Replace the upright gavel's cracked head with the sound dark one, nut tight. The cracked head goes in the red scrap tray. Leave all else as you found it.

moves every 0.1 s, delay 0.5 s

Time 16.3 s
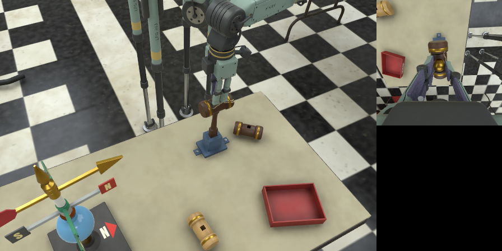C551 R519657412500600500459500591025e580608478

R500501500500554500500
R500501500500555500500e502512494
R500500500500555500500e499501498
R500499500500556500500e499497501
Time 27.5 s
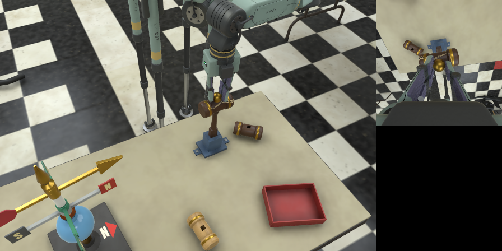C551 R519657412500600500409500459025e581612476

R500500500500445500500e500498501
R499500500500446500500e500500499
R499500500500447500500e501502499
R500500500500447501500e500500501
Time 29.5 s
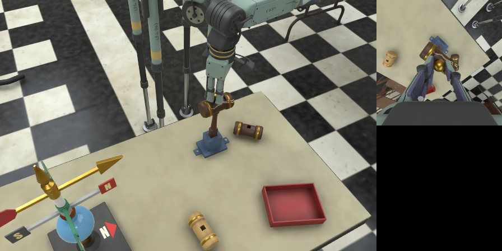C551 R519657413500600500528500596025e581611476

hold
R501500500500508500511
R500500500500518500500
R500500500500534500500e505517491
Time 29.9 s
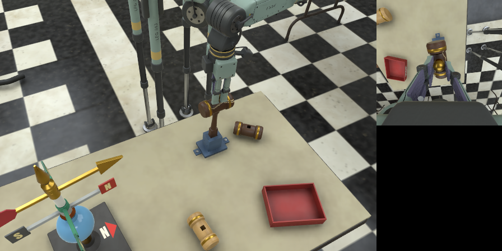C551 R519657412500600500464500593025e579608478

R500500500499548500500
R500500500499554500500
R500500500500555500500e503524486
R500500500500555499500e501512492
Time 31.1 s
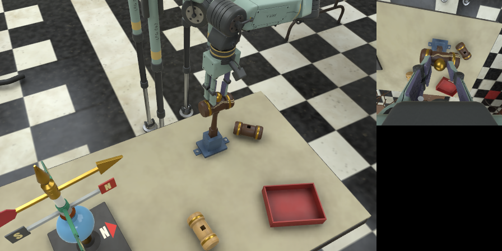C551 R519657412500600500588500548037e582620472

R500500500500555500500e500500500
R500500500500554500500e501503499
R500500500500555500500e500498501
R500500500500555500500e500502499
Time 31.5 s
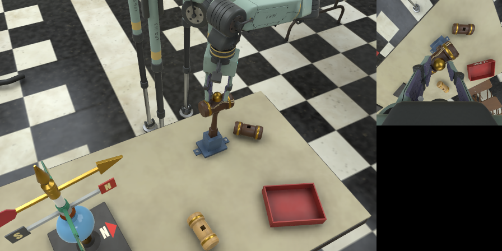C551 R519657412500600500595500468037e582620472

R500500500500555500500e500500500
R500500500500555500500e500500500
R500500500500555500500e500498501
R500500500500556500500e500497502
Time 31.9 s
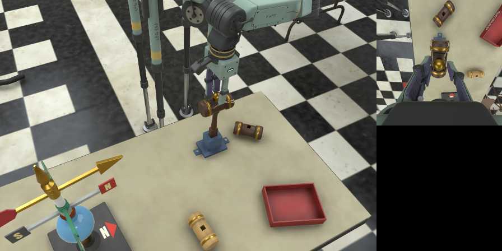C551 R519657412500600500542500409037e582620472

R500500500500556500500e500500500
R500500500500556500500e500501500
R500500500500554500500e500502499
R500500500500554500500e500497502
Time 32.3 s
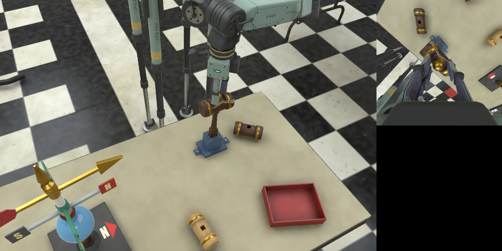C551 R519657412500600500463500407037e582620472

R500500500500553500463e500501499
R500500500500543500500
R500500500500531500500
R500500500500517500500
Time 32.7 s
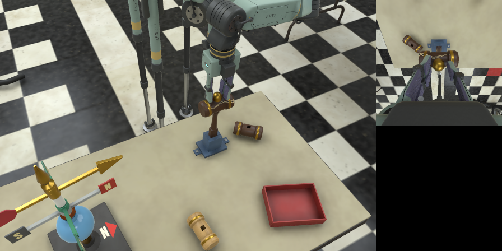C551 R519657412500600500406500465037e582620472

R500500500500506500500
hold
hold
hold
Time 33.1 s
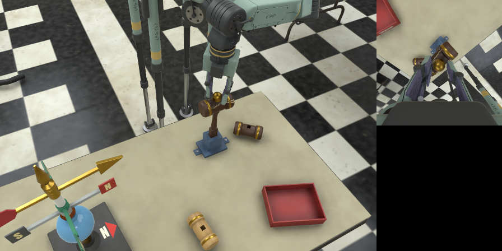C551 R519657412500600500407500537032e582621471

hold
R500500500500487500500
R500500500500473500500
R500500500500460500500
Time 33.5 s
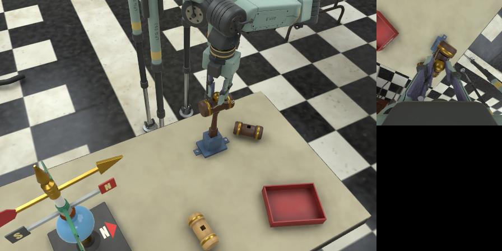C551 R519657412500600500414500551026e583624470

R500500500500452500500e497477512
R500500500500447500500
R500500500500446500500
R500500500500446500500e498491505
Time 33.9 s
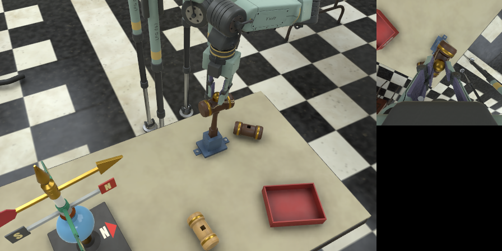C551 R519657412500600500411500545026e582623471

R500500500500446500500e501502499
R500500500500446501500e500500500
R499500500500446501500e501502499
R500500500500446500500e500501500
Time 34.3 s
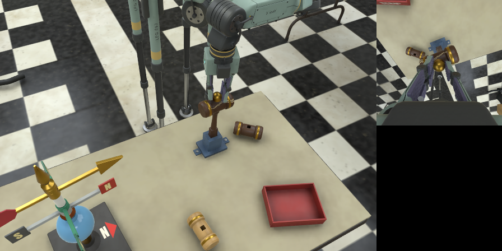C551 R519657412500600500402500479025e581614475

R500500500500447500500e500501500
R500500500500446500500e501503499
R500500500500446500500e500499500
R500500500500446500500e499497501
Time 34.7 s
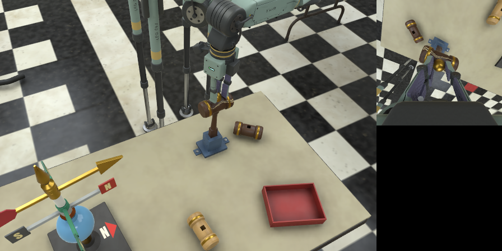C551 R519657412500600500448500415026e581611476

R500500500500446500500e499496503
R500500500500445500500e500501500
R500500500500445500500e500500500
R499501500500446500500e501500500
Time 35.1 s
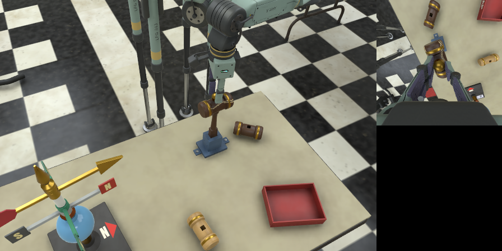C551 R519657412500600500525500403025e581612476

R500501500500445500500e501502499
R500501499500446500500e500500500
R500501499500446501500e501502500
R500501500499445500500e501500501
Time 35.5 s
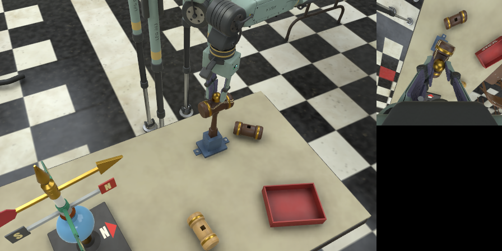C551 R519656412500600500587500451025e580611477

R500501500499445500500e501501501
R500501499500445501500e501503500
R500501499500445501500e500500501
R500501500500446500500e501502499
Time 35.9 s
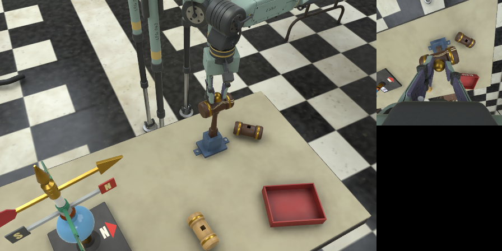C551 R519656412500600500596499528025e580611476

R500501501500448500500e499497501
R500501500500457500500
R500500500500469500500
R500495500500483500500
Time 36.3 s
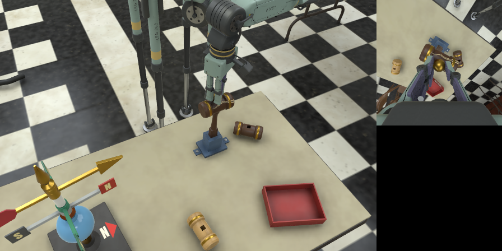C551 R519656412500600500545500589025e581611476

R501490500
R500488500
R500489500
R500492500
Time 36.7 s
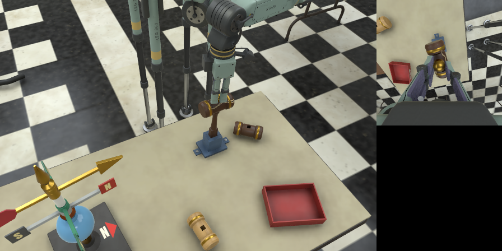C551 R519656412500600500474500597025e580609477

R500496500
hold
hold
R502494500500502500500
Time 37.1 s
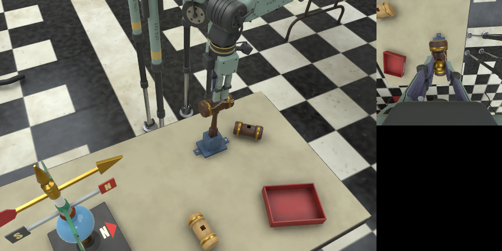C551 R519653412500600500460500591025e579605479

R507489499500506500500e502503500
R520492497500513500500e508511503
R534500495500521500500e514520506
R545513494500528500500
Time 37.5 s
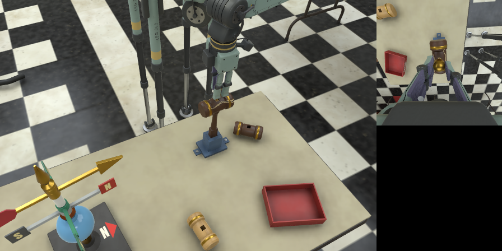C551 R519651412500600500460500592025e578604479

R550524493500533500500
R548532493500534499500e518531512
R545537494500535499500e514521516
R543541494500535499500e513523515
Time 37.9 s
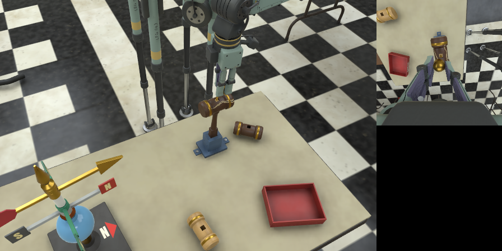C551 R523648412500600500469500595025e579606480

R540543494499535500500e511521514
R536545494499535500500e509518513
R534546495499534499500e508522509
R531549494499535499500
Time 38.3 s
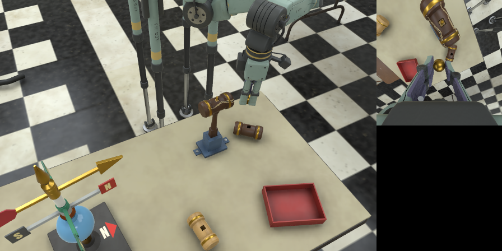C551 R543657409499600500514500599025e588620484

R529551494500535500500
R526553495500535500500
R522552496499533500500
R515550498499525499500
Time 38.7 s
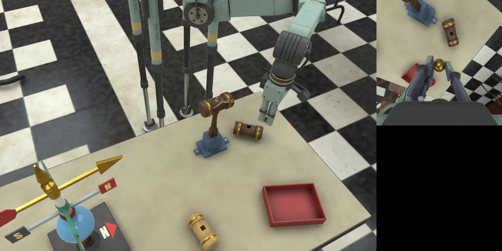C551 R560676407499600500562500579025e592629490

R507542498499514499500
R502530499
R500519500500502500500
R499509501
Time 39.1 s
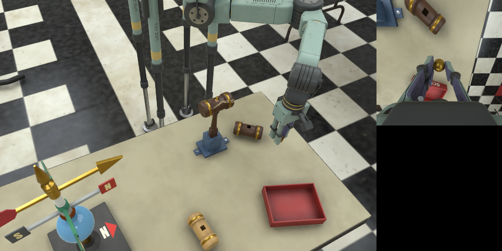C551 R573697405499600501592500538025e595642492

R500503500
hold
hold
R500502500500500500514
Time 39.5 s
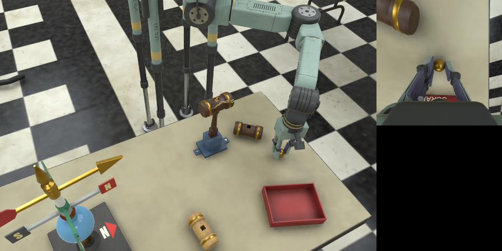C551 R577716404500600500599500514025e596651493

hold
hold
hold
hold
hold
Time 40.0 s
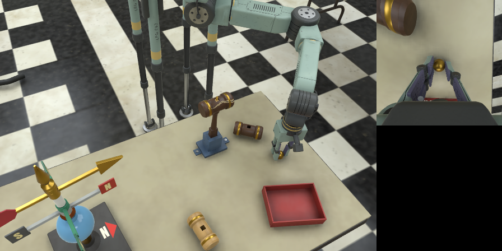C551 R577718404500600500599500513025e596652493

hold
hold
R500490500
R499478500500501500503
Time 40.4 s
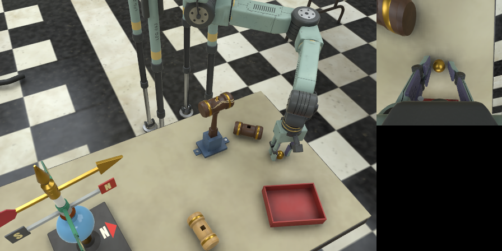C551 R577718404500600500599500513040e596652493

R497460500500508500500
R495447501500516500505
R490439502500521500500
R483438503501523500503e496474495
R476439503501523500500
R471442504500523500503e492468492
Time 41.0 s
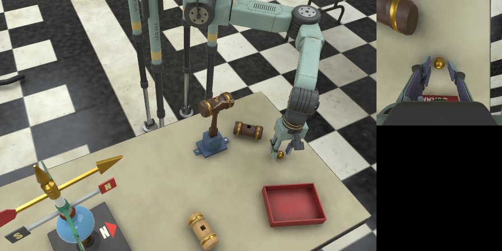C551 R577714404500600500599500513040e596650493

R466446504500523500500e491467493
R462449505501523500503e489471488
R457454506501523501500
R452458507501523501503
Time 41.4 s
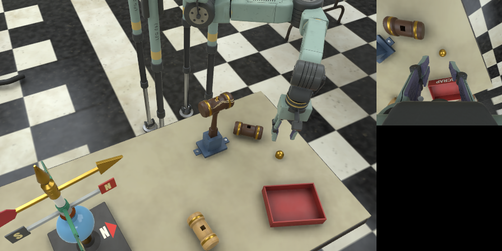C551 R573689405500600500599500485048e595638492

R447465508500523500500
R442472509500524500500
R441485509501523501500
R445499508501521501503
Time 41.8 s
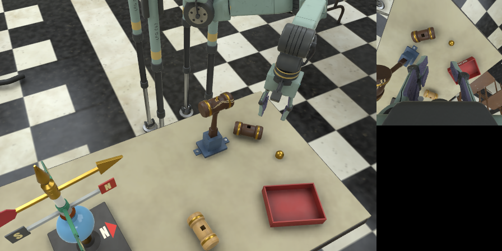C551 R559665407501600500588499452054e591625489

R460516506500516501500
R480529503500510500500
R493536501
R498534500500501501497
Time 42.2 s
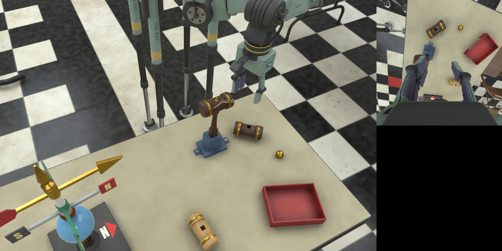C551 R536650410501600499566499425057e585617480

R500530500
R501524500500500501460
R500513500500500500460
R500504500500500500460
